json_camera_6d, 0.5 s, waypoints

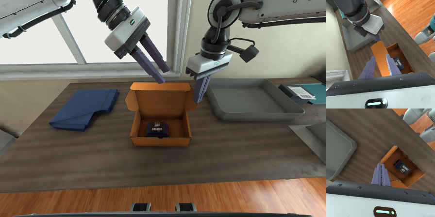R 133 -39 422, 0 66 75, -85 39 -34, 2. L -2 -114 357, 57 54 62, -29 84 -46, 42. Base. Head 0 47. Camera 1278, 0 -68 -73
{"right": {"position": [0.133, -0.039, 0.422], "rotation": [0.519, 0.643, -0.563, -0.855, 0.392, -0.340], "gripper": 0.002}, "left": {"position": [-0.002, -0.114, 0.357], "rotation": [0.766, -0.082, -0.637, -0.290, 0.840, -0.458], "gripper": 0.042}, "base": [0.000, 0.000, 0.000], "head": [-0.001, 0.820]}

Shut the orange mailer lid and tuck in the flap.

{"right": {"position": [0.133, -0.039, 0.422], "rotation": [0.519, 0.644, -0.561, -0.855, 0.392, -0.341], "gripper": 0.000}, "left": {"position": [-0.118, -0.118, 0.402], "rotation": [0.620, 0.435, -0.653, -0.738, 0.607, -0.295], "gripper": 0.077}, "base": [0.000, 0.000, 0.000], "head": [-0.004, 0.817]}
